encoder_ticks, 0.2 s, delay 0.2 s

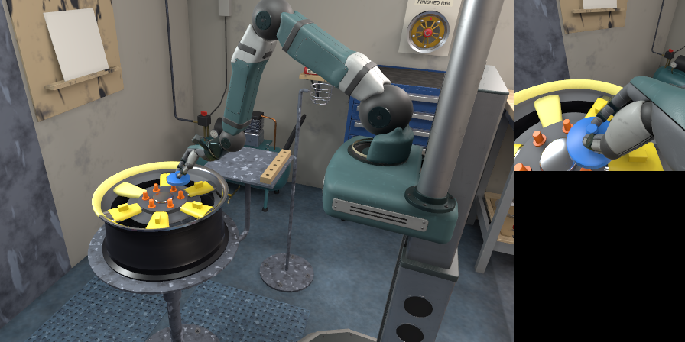R joints 7 54 113 -40 56, 655 -34 116, 49 44 -75, 67 -74 0, 5, tips 15 32 124, 16 59 125, 7 45 64. Torso joints 725. Base. Camera 1 873 698, 34 -82 -46, -92 -40 2
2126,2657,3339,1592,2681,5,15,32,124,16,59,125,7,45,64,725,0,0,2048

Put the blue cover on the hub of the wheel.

2079,2690,3290,1610,2681,0,16,44,121,18,48,122,7,45,64,725,0,0,2048
